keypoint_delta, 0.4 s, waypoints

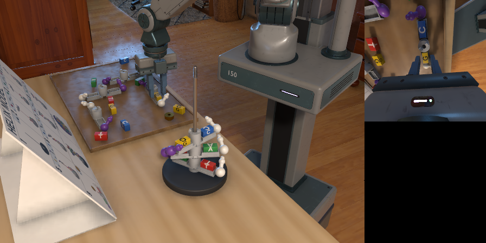R -80 554 1040, 0 100 0, 92 0 40, 26. Camera 598, -1 54 84, 100 1 0

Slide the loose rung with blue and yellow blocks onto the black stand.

R513485471468490557481491562
